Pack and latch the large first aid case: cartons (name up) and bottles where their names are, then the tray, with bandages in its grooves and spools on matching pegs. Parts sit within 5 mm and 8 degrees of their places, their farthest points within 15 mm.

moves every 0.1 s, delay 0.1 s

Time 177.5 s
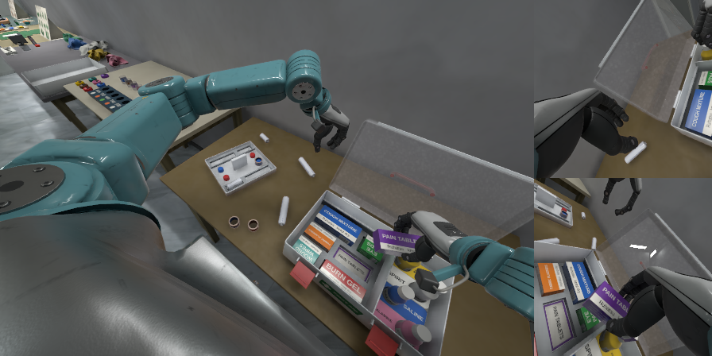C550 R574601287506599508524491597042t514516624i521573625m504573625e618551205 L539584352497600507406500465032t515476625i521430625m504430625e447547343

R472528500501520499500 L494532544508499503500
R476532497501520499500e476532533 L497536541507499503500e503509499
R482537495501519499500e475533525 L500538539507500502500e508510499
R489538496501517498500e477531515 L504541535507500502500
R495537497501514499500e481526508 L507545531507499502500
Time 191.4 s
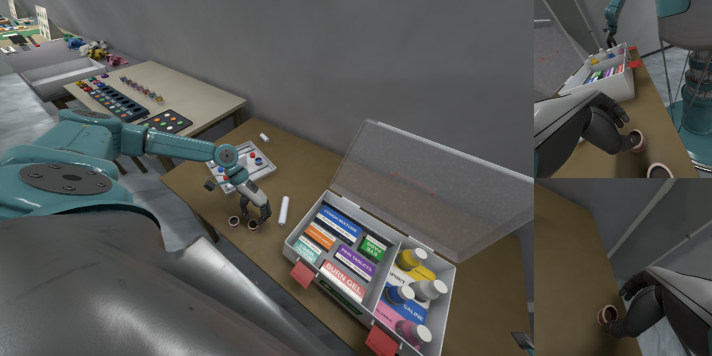C550 R628633229500600500600500501052t515513625i521580625m504580625e612552163 L487632318490595471405500532026t515474624i521432625m504433625e407557327

hold
hold
Lt500505500i500495500m500495500
Lt500511500i500489500m500489500
Lt500512500i500488500m500488500
hold
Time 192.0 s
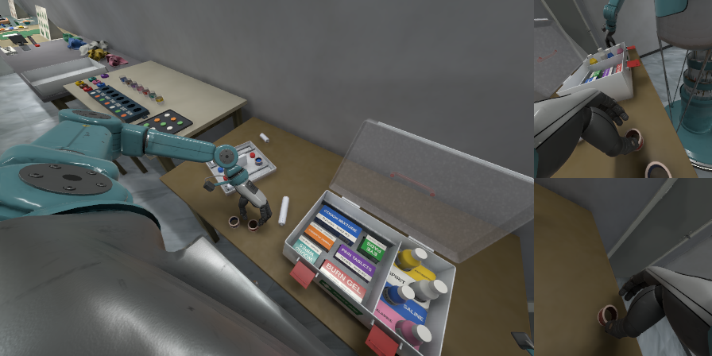C550 R628633229500600500600500501052t515513625i521580625m504580625e612552163 L486633318490595471405500533036t515478625i521427625m504427625e407557327

Li500497500
hold
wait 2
L500504499500501500500
L499512499
L498516499
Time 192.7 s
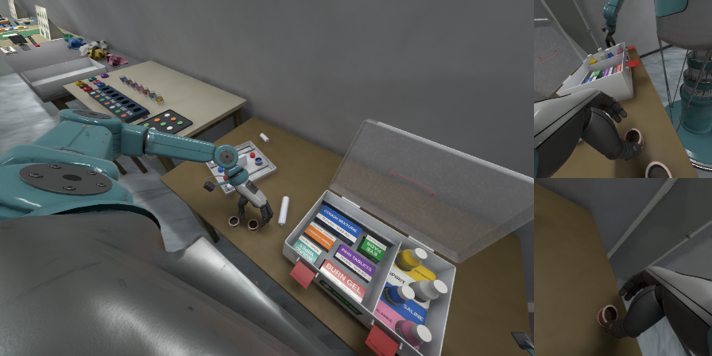C550 R628633229500600500600500501052t515513625i521580625m504580625e612552163 L486633318490595471406500533052t515486625i521420625m504420625e408557327

L499516500
L500515500
L500514500
L500510500
L500505500
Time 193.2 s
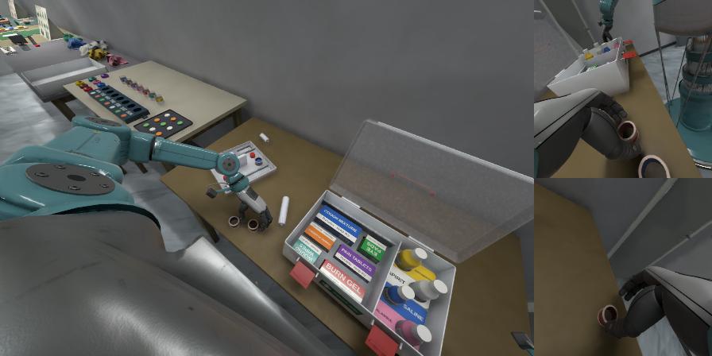C550 R628633229500600500600500501052t515513625i521580625m504580625e612552163 L486641318490595471406500533052t515486625i521420625m504420625e409561327

hold
hold
hold
Lt500494500i500505500m500505500
hold
Lt500494500i500505500
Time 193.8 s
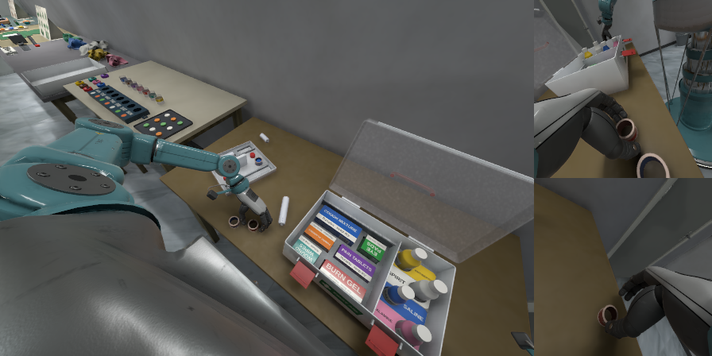C550 R628633229500600500600500501052t515513625i521580625m504580625e612552163 L486643318490595471406500533047t515484625i521422625m504422625e410562327

Lt500496500i500505500m500504500
Lt500496500i500505500m500504500
Lt500496500i500505500m500504500
Lt500496500i500505500m500504500
Lt500495500i500505500m500504500
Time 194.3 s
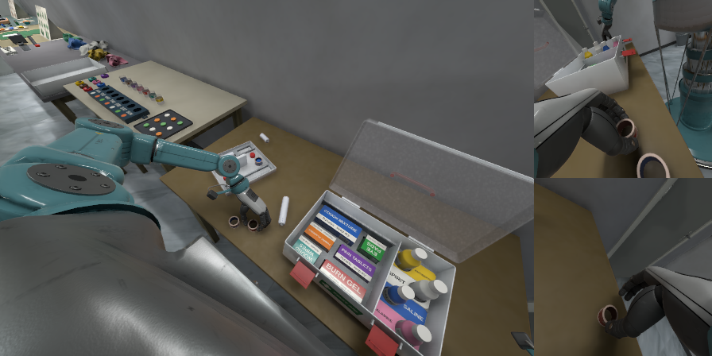C550 R628633229500600500600500501052t515513625i521580625m504580625e612552163 L486643318490595471406500533034t515478625i521429625m504428625e410562327

Lt500500499i500499500m500504500
Lt500496499i500502500m500499500
Lt500491498i500504499m500500499
Lt501488498i500507498m500502499
L500495500500499500500
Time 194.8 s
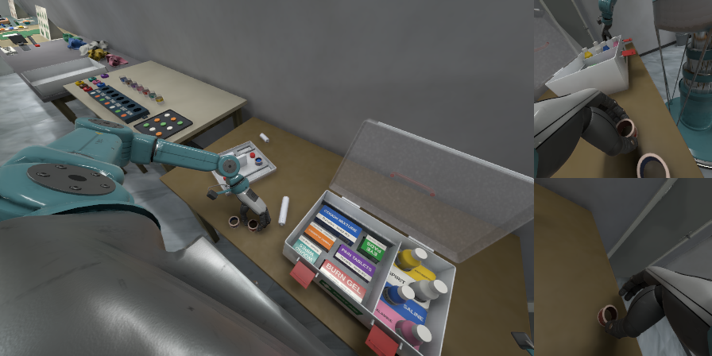C550 R628633229500600500600500501052t515513625i521580625m504580625e612552163 L486643318490595471406500533031t515476624i521431626m504429625e410562327

L500486500500498500500m500504499
L503479503500494500500e494486501
L507477506499488501500
L512477510499484501500
L515478514499482501500
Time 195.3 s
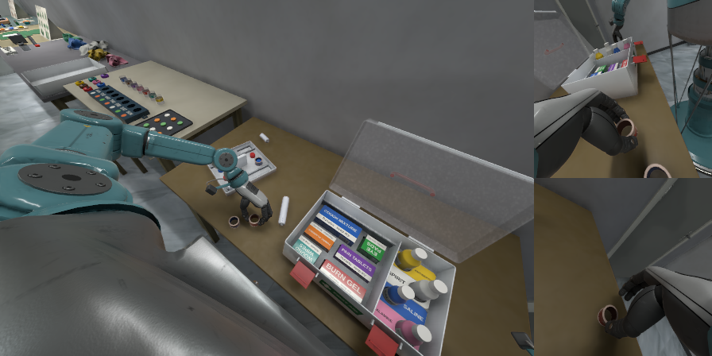C550 R628633229500600500600500501052t515513625i521580625m504580625e612552163 L487635319492595470403500524030t515475624i521431625m504430625e407557327

L517480516499481500500
L516483518499480500500
L515485518499480500500
L515486518499480500500
L514487519499480500500
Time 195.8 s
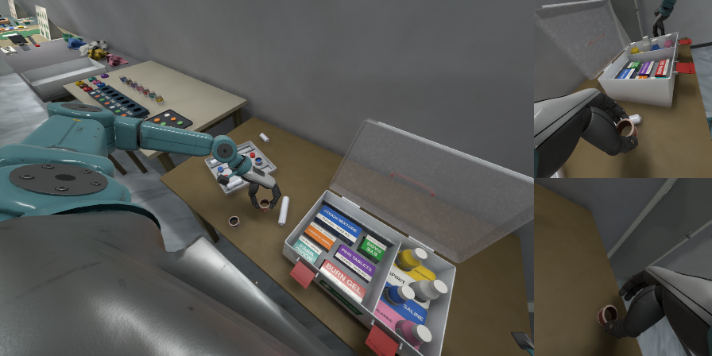C550 R628633229500600500600500501052t515513625i521580625m504580625e612552163 L497624328504594467401499486030t515475624i521432625m504430625e406553327

L512488520499480501500
L511489520499480501500
L510489520499480500500
L508490520499480500500
L506491521499480500500
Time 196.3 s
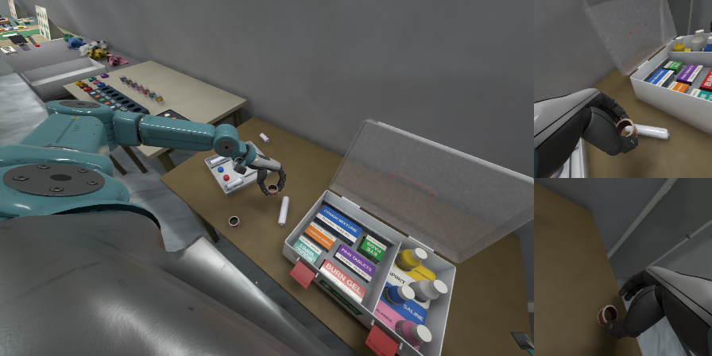C550 R628633229500600500600500501052t515513625i521580625m504580625e612552163 L503618339515594469413497452030t515475624i521432625m504430625e407552328

L505492522499480500500
L504492522499480500500
L502493522499480499500
L500494522499480499500
L498496522499480500500
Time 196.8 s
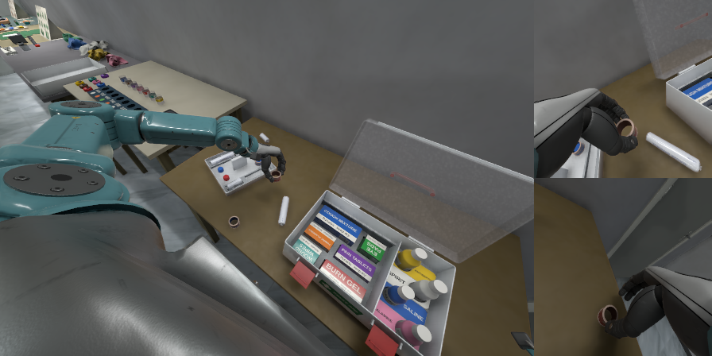C550 R628633229500600500600500501052t515513625i521580625m504580625e612552163 L506614349525593473433497426030t515475624i521432625m504430625e408552329

L497496522499480500500
L496497522500480500500e503500502
L495498521500480500500e504500503
L494499521499480499500
L493500521499480499500
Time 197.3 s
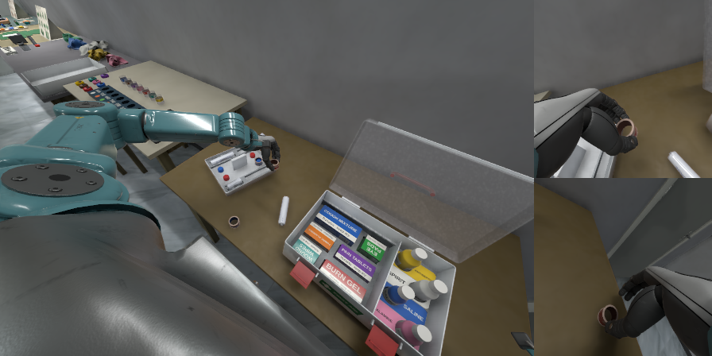C550 R628633228500600500600500501052t515513625i521580625m504580625e612552163 L504612362534593484467496406030t515475624i521432625m504430625e409553330

L492500521500480500500
L491501521500480500500
L490502520500480499500
L489503520500480499500
L489504520500481499500
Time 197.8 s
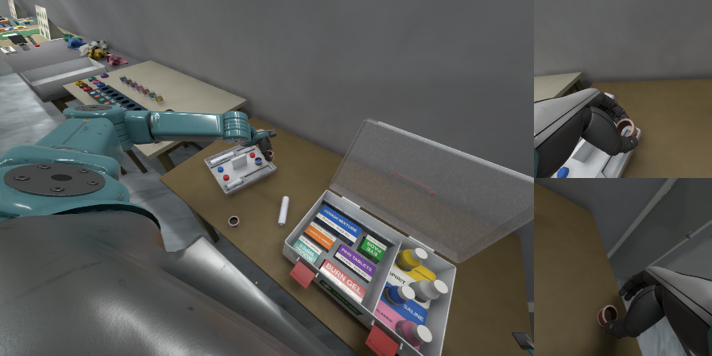C550 R628632228500600500600500501052t515513625i521580625m504580625e612552163 L499612374539592497504495400030t515475624i521432625m504430625e411555330

L489505520499481499500
L488506520499480499500
L488507519500480500500
L487508519501480500500
L487508519500480499500
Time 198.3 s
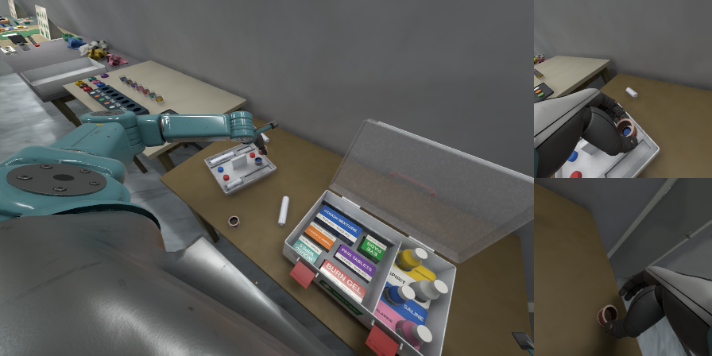C550 R628632228500600500600500501052t515513625i521580625m504580625e612552163 L493615385540591510539493408030t515475624i521432625m504430625e415559332

L487509520500480499500e512504504
L487511519500481499500e514506504
L486512520501481500500
L486515519501480500500
L487516519501480499500
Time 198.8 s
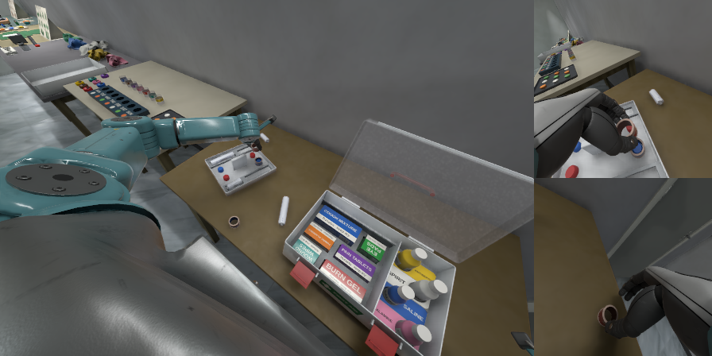C550 R628633229500600500600500501052t515513625i521580625m504580625e612552163 L487620395536591523566493425030t515475624i521432625m504430625e422563333

L487519519500480499500
L488520516500482500500
L492520511501485500500
L496516506501490500500
L498509503501495500500
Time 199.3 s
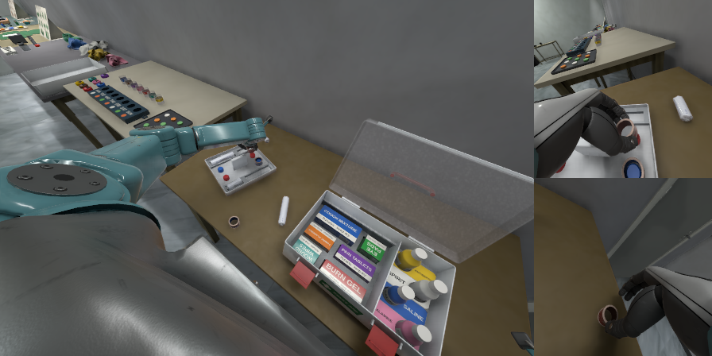C550 R628633228500600500600500501052t515513625i521580625m504580625e612552163 L480631405527590535588492453030t515475624i521432625m504430625e432570334

hold
hold
L500500500
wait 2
R500508499 L502506502499500500500
R499515499499501500500 L503512503498500500500
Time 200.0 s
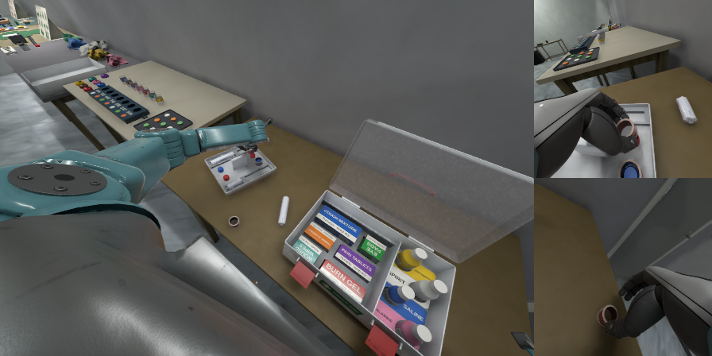C550 R628633229500600500600500501052t515513625i521580625m504580625e612552163 L480633405526590536589492455030t515475624i521432625m504430625e434571334

R499517499 L503514502
R500515500 L502511501499500501500
R500513500 L502508501498500504500
R500512500 L503506502496500507500
R500507500 L504506502495500508500
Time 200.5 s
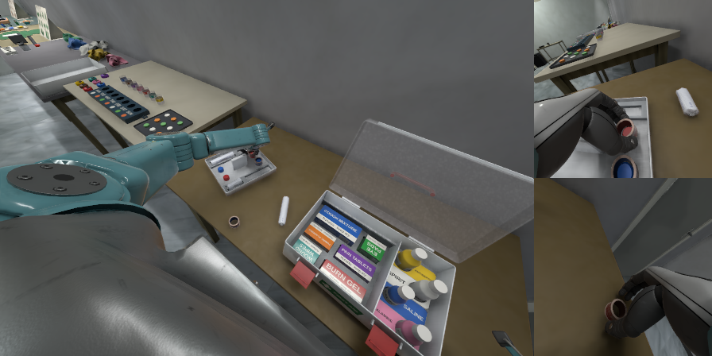C550 R628641228500600500600500500052t515513625i521580625m504580625e612556165 L481639406522592532589494456030t515475624i521432625m504430625e439573333

L503508502494500508500
L501506501496500506500
R500500500
hold
L500500500
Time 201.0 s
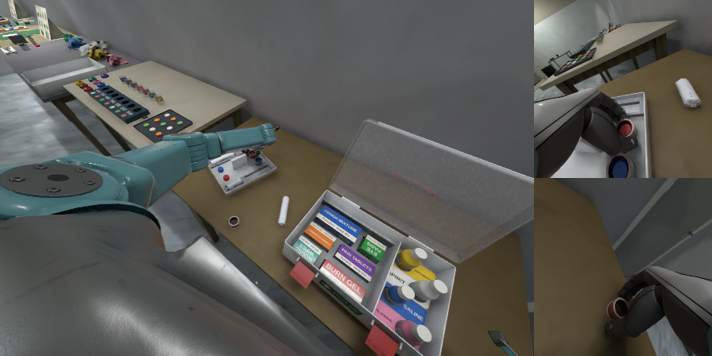C550 R628642228500600500600500500052t515513625i521580625m504580625e612557166 L481641407513596526590500456030t515475624i521432625m504430625e448574334

Rt500502500i500497500m500498500 Lt500492498i499505499
Rt500505500i500495500m500495500 Lt500497500i500502500m500501500
Ri500495500 Lt500501500i500499500m500499500
Rt500505499i500495500m500496500 Lt500501500i500499500m500498500
Rt500505499i500495500m500496500 Lt500502500i500498500m500498500
Rt500504500i500495500m500496500 Lt500502500i500498500m500497500
Rt500503500i500495500m500496500 Lt500503500i500497500
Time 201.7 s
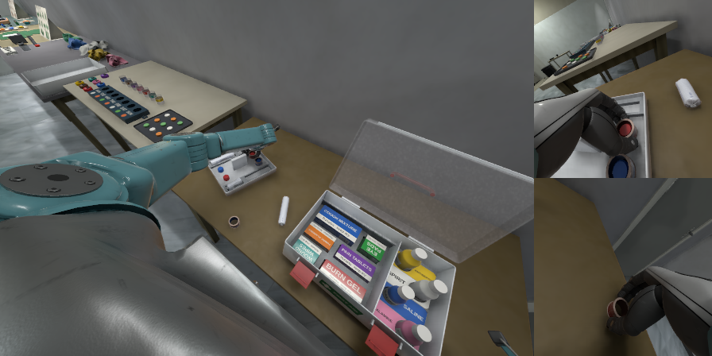C550 R628642228500600500600500500038t515520624i521572625m504574625e612557166 L481641407513596526590500456034t515478625i521430625m504428625e448574334

Rt500503500i500495500m500496500 Lt500503500i500497500
Rt500504500i500495500m500496500
Rt500499500i500501500m500496500
Rt500502500i500498500m500501500 Li500499500
Rt500506499i500496499m500500499
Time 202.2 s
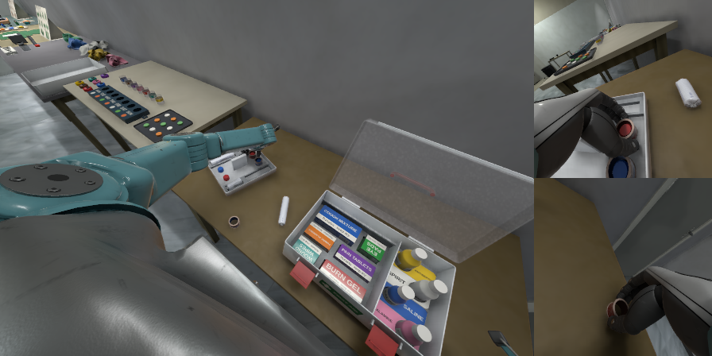C550 R628642228500600500600500500032t515521624i521568626m504568625e612557166 L481642407513596526590500456040t515481625i521426625m504426625e448574334

Rt501511498i500493498m500499499
Rt501509498m500498499
R500499500t501509498m500497499 L500498500
R500490501500499500500i499493499 L500490500
R500479502500497500500m500497500 L500481500500501500500e491490505
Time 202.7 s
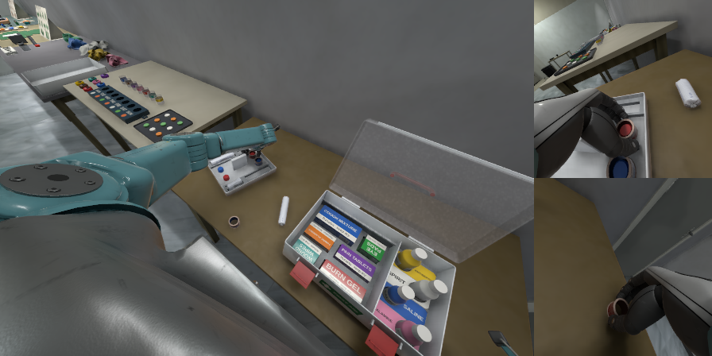C550 R628642228500600500600500500030t515523624i522567625m504569625e612557166 L481641407513596526590500456041t515481625i521426625m504426625e448574334

R498469509500494500500t501509499 L501476498499505500500e484487506
R495463517499490500500t501510498i500493498e503486499 L502474494499510501500e478487504
R489461525499487499500m500497499e504489505 L504473489498515501500
R484460531499485499500 L507472486498518502500
R480463535499483499500 L509474485497519502500
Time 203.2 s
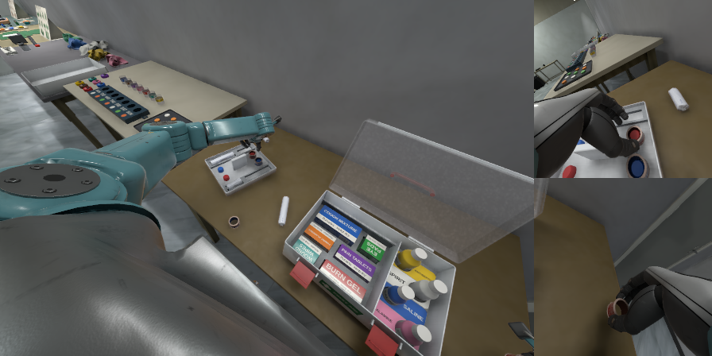C550 R624624236501600499599499517029t515523624i521566625m504569625e613551165 L483628403516596522581500441041t515481625i521425625m504425625e439568336

R477467538498482499500 L511476485497519502500
R475470539498482499500 L512477485498519502500
R473472539499481499500 L513479485498518502500
R472476539500481498500e507500533 L513480486498518502500
R471479538500481498500 L513480486498519502500
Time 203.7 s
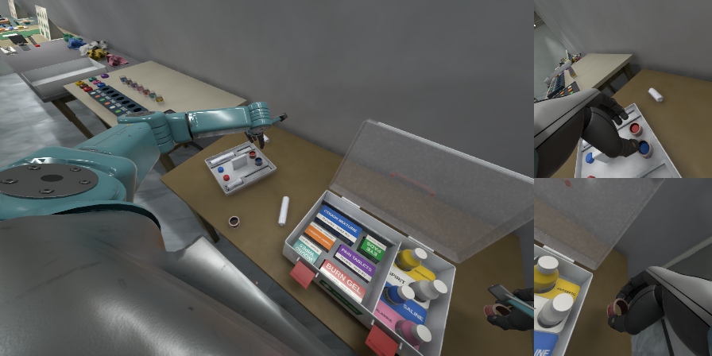C550 R612607257504600497587498549029t515523624i521566625m504569625e617552177 L489615395517598513556501417041t515481625i521425625m504425625e429562336

R471481538499481499500 L514482486498519502500
R470483538499481499500 L514483486499519502500
R469485537500481498500 L514484486499518503500
R468486537500481498500e498497539 L515484485499518503500
R467488537500481499500e496496539 L515485484499519503500
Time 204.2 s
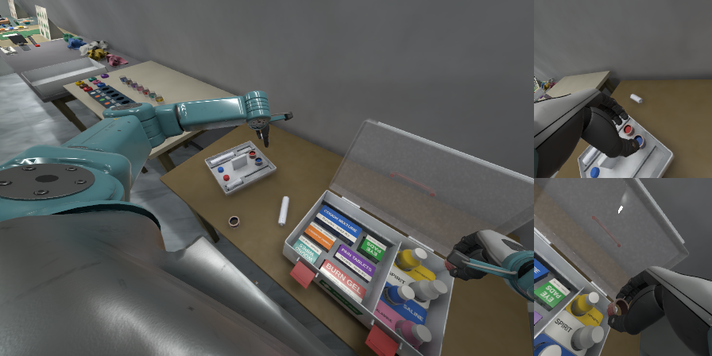C550 R596598277509600498565496576029t515523624i521566625m504569625e618552197 L496606387516599505525501403041t515481625i521425625m504425625e425558336

R467490538500481499500e494497538 L514485484499519502500
R466493538500481498500e491498539 L514487483499519502500
R464495538501481498500e489499538 L514487482500519503500
R463497538501481499500e487501536 L513488481500518503500
R462500538501481499500e484501536 L512489479500518502500
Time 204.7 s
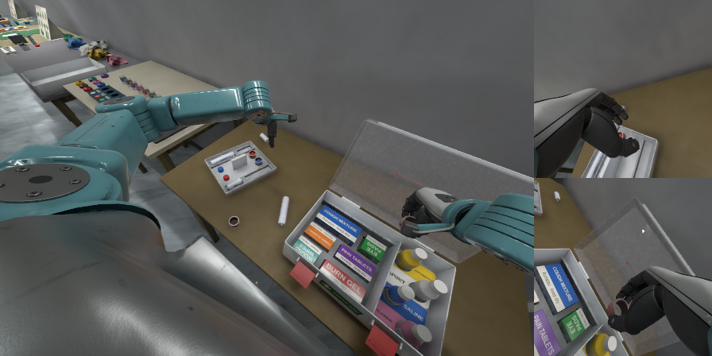C550 R578594297512599501535495594029t515523624i521566625m504569625e615550218 L504598377511599500490501400041t515481625i521425625m504425625e424554337

R461504538501482499500e481502536 L511491477500519502500
R461509537501483499500e479504534 L509493475500519503500
R462516534501484499500e478509530 L507495474501518503500
R465523529502485499500e479513525 L504496472501518502500
R475528519502488499500 L501499470501519502500
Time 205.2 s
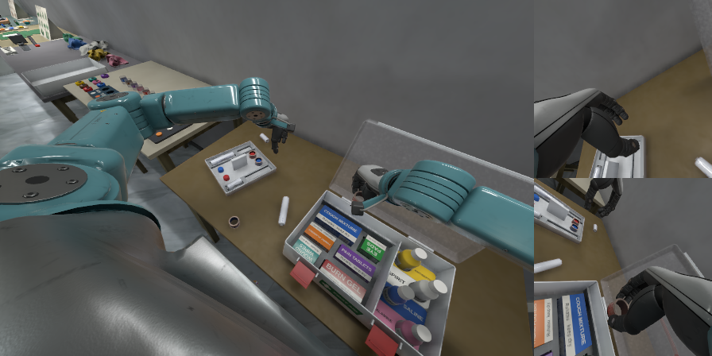C550 R557599317513599506503494600029t515523624i521566625m504569625e604552237 L508594364505600498457501410041t515481625i521425625m504425625e422552337

R485528511501491499500 L498500469501519502500
R494518504500495500500 L496503468501518502500
R498507501 L493505468501517502500
L491506472501515502500
L492506478501512502500
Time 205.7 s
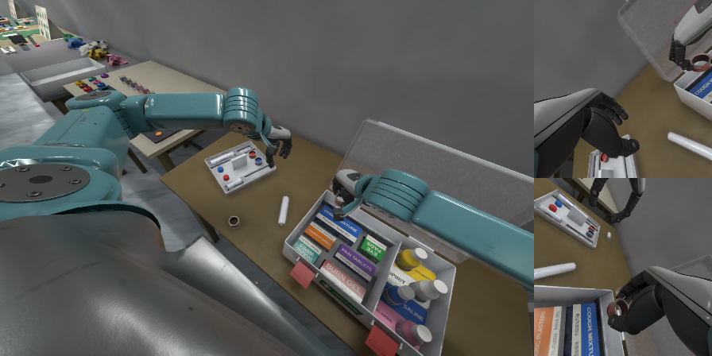C550 R551607321513599508492493599029t515523624i521566625m504569625e599557241 L507595349502600500432501427041t515481625i521425625m504425625e415550334

L495504488500507501500
hold
hold
hold
B499502500
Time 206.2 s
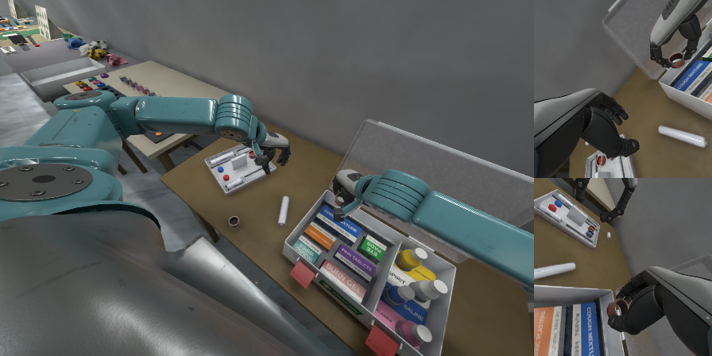C550 R551607321513599508492493599029t515523624i521566625m504569625e599558241 L504597343500600500424500435041t515481625i521425625m504425625e412550332

B497508500
B493517500
B489527500
R498500500 B486535500
B483542499
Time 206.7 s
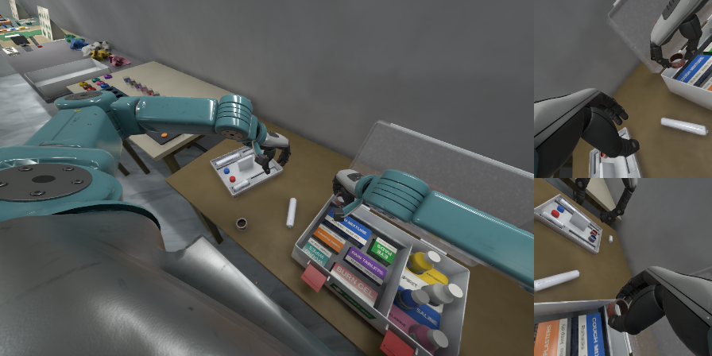C550 R551607321513599508492493599029t515523624i521566625m504569625e601558240 L504597344500600500424500435041t515481625i521425625m504425625e414550332

B480549499
B478554499
B476557499
B475560499
B475562499
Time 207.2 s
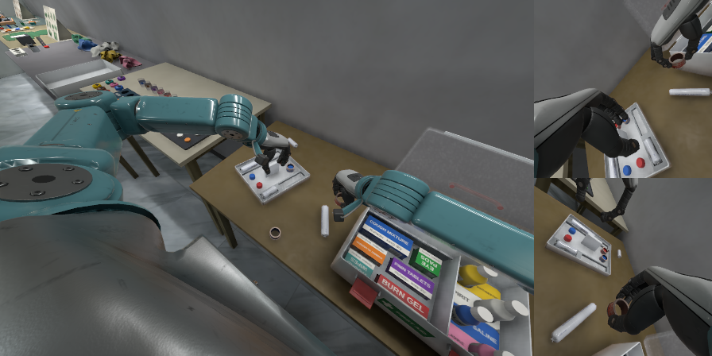C550 R551608321513599508492493599029t515523624i521566625m504569625e603558240 L504597343500600500424500435041t515481625i521425625m504425625e416550331

B475561499
B476560499
B477557500
B478553500
B480547499
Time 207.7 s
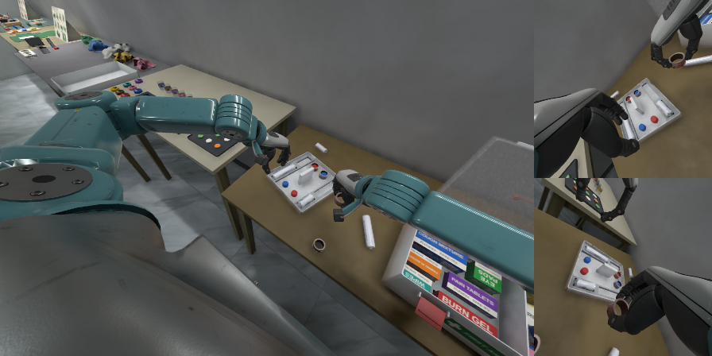C550 R552608321513599508492493599029t515523624i521566625m504569625e603558240 L504597343500600500424500435041t515481625i521425625m504425625e415550331

B483541499
B486534500
B490526500
B493517499
B497507500
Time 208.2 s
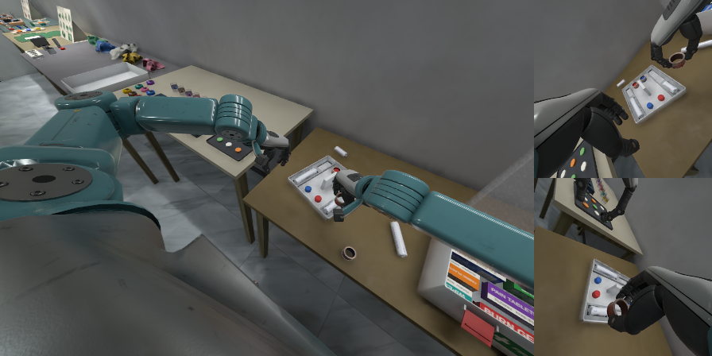C550 R552607321513599508492493599029t515523624i521566625m504569625e601558240 L504597343500600500424500435041t515481625i521425625m504425625e414550332

hold
hold
hold
hold
hold
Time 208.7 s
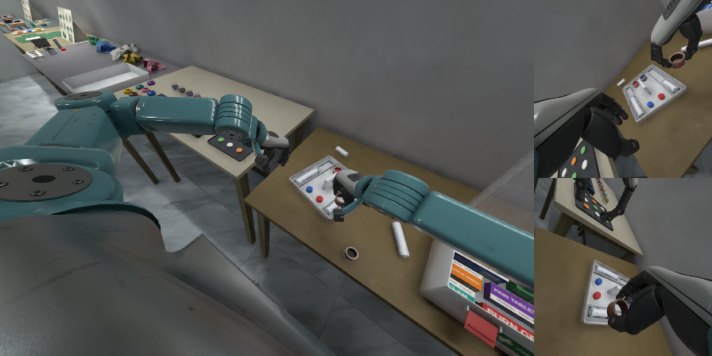C550 R552607321513599508492493599029t515523624i521566625m504569625e599558241 L504597343500600500424500435041t515481625i521425625m504425625e412550332

hold
R500506503
R499513506
R498521511
R497526517
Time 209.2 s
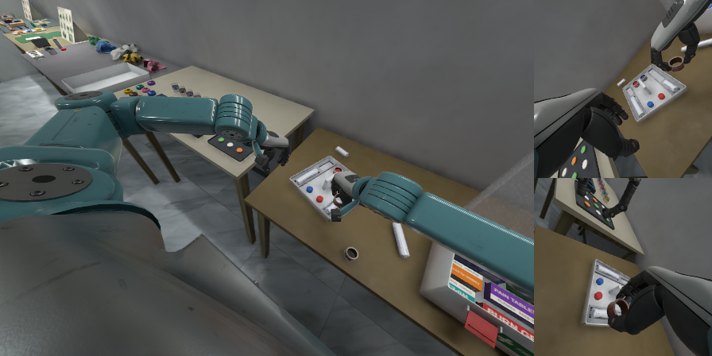C550 R551610322513599508492493599029t515523624i521566625m504569625e598559241 L504597343500600500424500435041t515481625i521425625m504425625e412550332

R493528525
R491527532
R491526534
R493525531
R495522523
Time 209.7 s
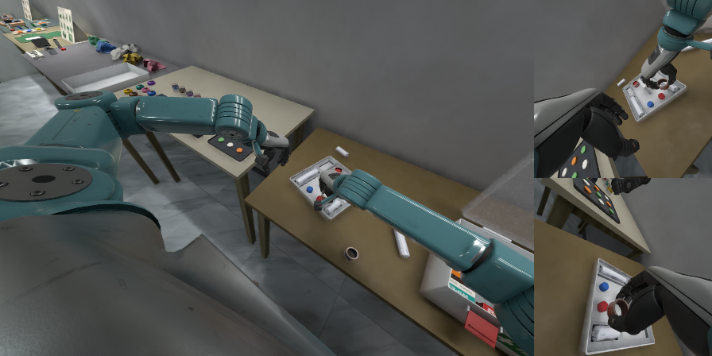C550 R548626338513599508492493599029t515523624i521566625m504569625e586566249 L504597343500600500424500435041t515481625i521425625m504425625e412550332

R497518515
R499511507
R500505503e497500501
R500502502501500500500e500498501
R500500501
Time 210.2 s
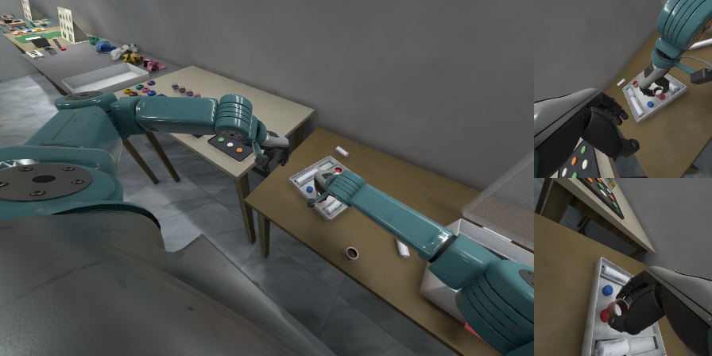C550 R547632343513599508492493599029t515523624i521566625m504569625e578569253 L504597343500600500424500435041t515481625i521425625m504425625e412550332

hold
hold
R501506500501499501500
R501512500501499502500
R501513499
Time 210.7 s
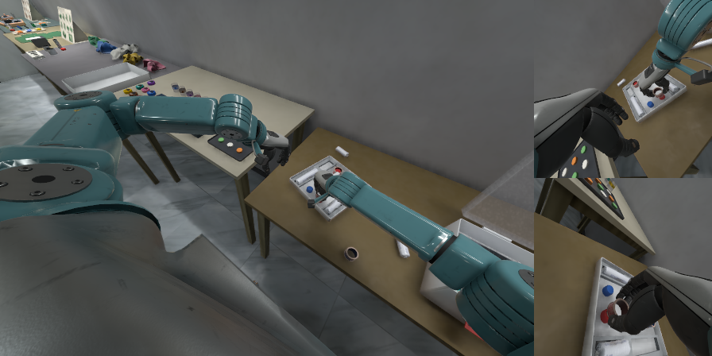C550 R547634343512599510491491599029t515523624i521566625m504569625e578569253 L504596343500600500424500435041t515481625i521425625m504425625e412550332

R501510500500500501500
R502508501498500503500e494507499
R503506502495500506500e493505500
R503508502494500508500
R503509502494500509500
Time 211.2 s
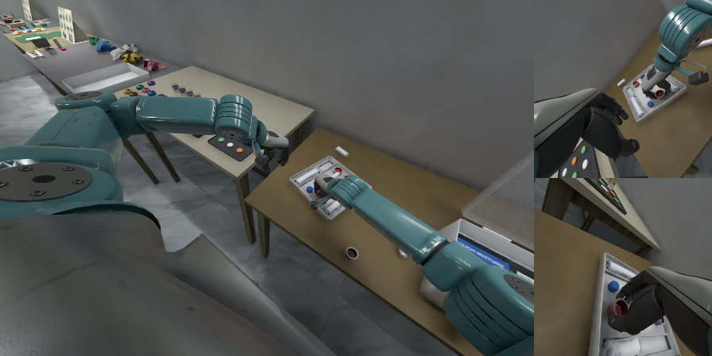C550 R548639344505600505492495600029t515523624i521566625m504569625e575572253 L504597344500600500424500435041t515481625i521425625m504425625e412550332

R502506502496500506500
hold
hold
hold
Rt501505499i499497499m500498499 Lt500505500i500495500m500494500
Rt501500500i500499500m500499500 Lt500506500i500494500
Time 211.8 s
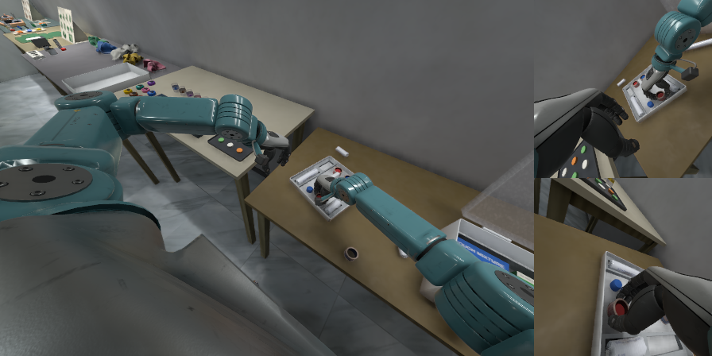C550 R548641344498600501492499600029t515523624i521566625m504569625e573572254 L504597343500600500424500435041t515481625i521425625m504425625e412550332

Rt500499500i500501500m500501500
Rt500499500i500502500m500502500
Rt500498500i500502500m500503500
Rt500497500i500503500m500503500
Ri500504500m500504500
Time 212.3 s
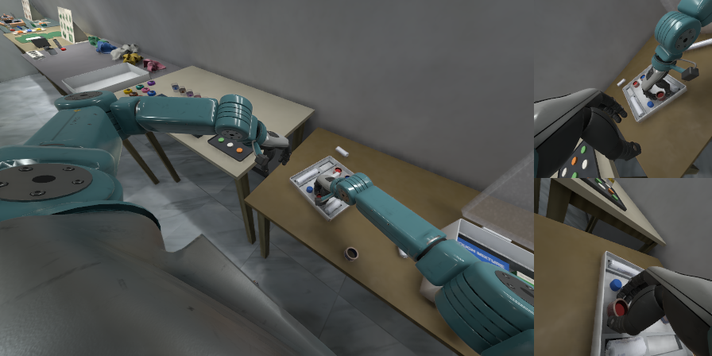C550 R548641344498600501492499600034t516521624i521569626m504571625e573572254 L504597343500600500424500435052t515487625i521420625m504420625e412550332

Ri500505500
hold
hold
R500494500
R500484500
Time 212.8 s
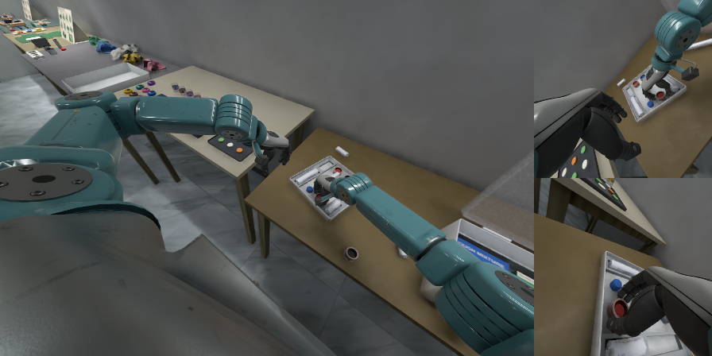C550 R548641344498600501492499600041t515518624i521574626m504575625e573572254 L504597343500600500424500435052t515487625i521420625m504420625e412550332

R503475497500501500500
R508469493500504501500
R517468489500509502500
R525469486500514503500
R530472486500518503500e528490485 L505502498
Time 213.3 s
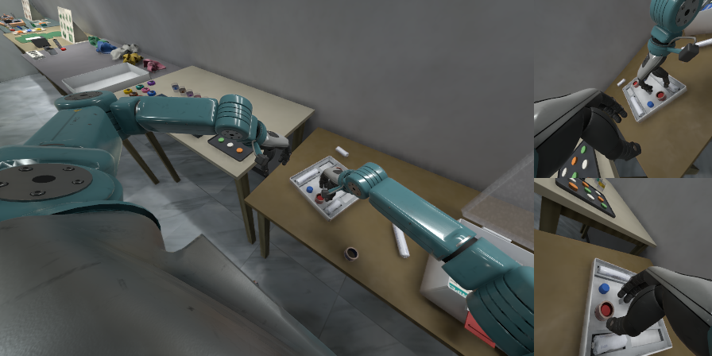C550 R550629342497600501496499600041t515518624i521575626m504575625e582568251 L504597343500600500424500435052t515487625i521420625m504420625e412550332

R532475488500520503500e523490487 L512505496
R532480490500519503500e519492488 L522510492
R532482492500519503500 L532515487
R532483493501519503500 L538518482
R531484493501519503500 L541519478
